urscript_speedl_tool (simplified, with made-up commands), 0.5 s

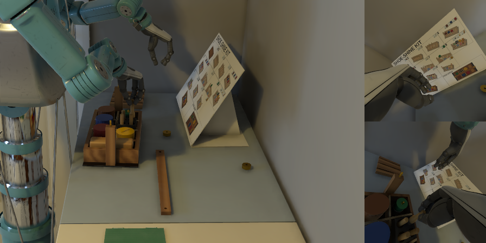R -129 670 1614, 7 100 5, 71 -8 70, 1, tips 14 39 124, 24 56 126, 6 55 125. L -46 586 1773, 0 100 0, -93 0 -37, 13, tips 15 -33 124, 24 -61 125, 6 -61 125. Base. Camera 800, 2 41 91, 100 -5 0

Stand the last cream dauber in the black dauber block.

right: speedl(in_tool([0.001, -0.006, 0.075, 0.00, 0.02, 0.00]), a=5)
right: rq_move(255)
right: set_thumb([-0.002, -0.005, 0.002])
right: set_index([0.002, 0.004, 0.001])
right: set_middle([0.000, 0.000, 0.000])
left: speedl(in_tool([0.000, 0.000, 0.000, 0.00, 0.00, 0.00]), a=5)
left: rq_move(221)
left: set_thumb([0.000, 0.000, 0.000])
left: set_index([0.000, 0.000, 0.000])
left: set_middle([0.000, 0.000, 0.000])
set_base([0.000, 0.000, 0.000])
